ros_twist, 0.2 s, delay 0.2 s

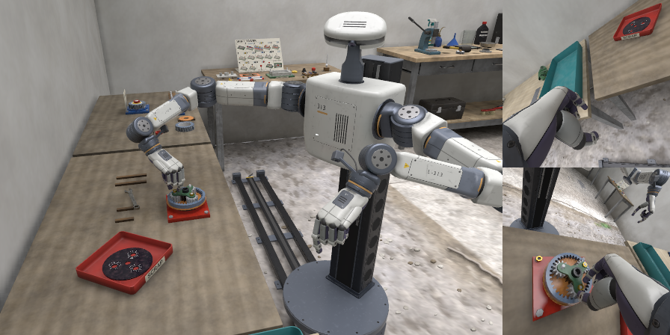R 544 -332 88, 0 0 -100, -36 93 0, 9, tips 15 30 124, 15 64 126, 6 44 72, -10 40 66, -22 40 59. L 495 276 163, 0 0 -100, -99 17 0, 32, tips 15 -14 124, 15 -79 126, 6 -43 74, -9 -40 66, -21 -39 60. Base. Camera 1109 682 705, -61 -67 -44, -74 67 -1

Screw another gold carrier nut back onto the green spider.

right_twist: {linear: {x: -0.002, y: 0.001, z: 0.001}, angular: {x: 0.01, y: 0.00, z: 2.11}}
right_gripper: {position: 0.008}
right_thumb: {thumb_x: 0.000, thumb_y: 0.000, thumb_z: 0.000}
right_index: {index_x: 0.000, index_y: 0.000, index_z: 0.000}
right_middle: {middle_x: 0.000, middle_y: 0.000, middle_z: 0.000}
right_ring: {ring_x: 0.000, ring_y: 0.000, ring_z: 0.000}
right_little: {little_x: 0.000, little_y: 0.000, little_z: 0.000}
left_twist: {linear: {x: 0.000, y: 0.000, z: 0.000}, angular: {x: 0.00, y: 0.00, z: 0.00}}
left_gripper: {position: 0.032}
left_thumb: {thumb_x: 0.000, thumb_y: 0.000, thumb_z: 0.000}
left_index: {index_x: 0.000, index_y: 0.000, index_z: 0.000}
left_middle: {middle_x: 0.000, middle_y: 0.000, middle_z: 0.000}
left_ring: {ring_x: 0.000, ring_y: 0.000, ring_z: 0.000}
left_little: {little_x: 0.000, little_y: 0.000, little_z: 0.000}
cmd_vel: {linear: {x: 0.000, y: 0.000}, angular: {z: 0.00}}
